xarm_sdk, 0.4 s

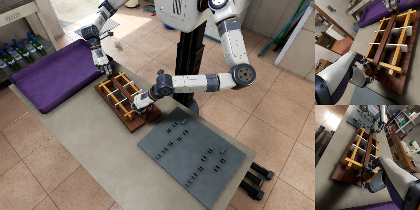R 473 -193 111, 0 -1 -100, 37 93 -1, 31, tips 15 24 124, 24 70 126, 6 70 125, -10 40 66, -21 39 59. L 533 158 112, -1 0 -100, -64 76 0, 32, tips 14 -24 124, 24 -71 125, 6 -71 126, -10 -40 66, -21 -39 59. Base. Camera 907 588 905, -44 -40 -80, -66 75 -1
right.set_servo_cartesian([472.7, -193.0, 111.0, -179.5, 0.3, 158.3])
right.set_gripper_position(278)
right.move_thumb(15.0, 23.6, 124.1)
right.move_index(23.8, 70.0, 125.6)
right.move_middle(6.3, 70.1, 125.1)
right.move_ring(-9.9, 40.2, 66.1)
right.move_little(-21.3, 39.3, 59.4)
left.set_servo_cartesian([533.4, 158.0, 111.6, 179.8, -0.4, -139.9])
left.set_gripper_position(284)
left.move_thumb(14.5, -23.6, 124.2)
left.move_index(23.9, -70.6, 125.4)
left.move_middle(6.4, -70.8, 125.7)
left.move_ring(-9.8, -40.2, 66.0)
left.move_little(-21.2, -38.8, 59.4)
base.move(0.0, 0.0, 0.0)

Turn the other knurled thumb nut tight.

right.set_servo_cartesian([472.7, -192.5, 111.6, -180.0, 0.1, 210.0])
right.set_gripper_position(227)
right.move_thumb(15.0, 27.6, 124.1)
right.move_index(23.8, 64.0, 125.6)
right.move_middle(6.3, 65.1, 125.1)
right.move_ring(-10.0, 39.9, 65.6)
right.move_little(-21.0, 39.2, 59.0)
left.set_servo_cartesian([534.2, 158.7, 111.6, 180.0, -0.2, -88.2])
left.set_gripper_position(232)
left.move_thumb(15.1, -27.5, 124.2)
left.move_index(23.9, -65.6, 125.4)
left.move_middle(6.4, -64.8, 125.7)
left.move_ring(-9.8, -40.3, 65.7)
left.move_little(-20.6, -38.9, 59.0)
